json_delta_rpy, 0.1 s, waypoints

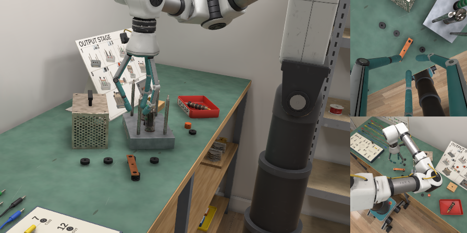R 397 -53 182, 0 -1 -100, -85 -52 1, 38, tips 0 -25 200, 22 13 199, -21 13 199. Base. Camera 8 906 560, 27 -89 -36, -94 -32 9

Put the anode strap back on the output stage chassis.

{"arm": {"position": {"x": -4.6, "y": 16.4, "z": -94.8}, "rotation": {"roll": 0.2, "pitch": 0.1, "yaw": 0.7}, "thumb": {"thumb_x": 0.0, "thumb_y": -0.1, "thumb_z": 0.0}, "index": {"index_x": -0.4, "index_y": -0.7, "index_z": 0.0}, "middle": {"middle_x": -0.3, "middle_y": 0.1, "middle_z": 0.1}}, "base": {"forward": 0.0, "left": 0.2, "turn_left": 0.0}}
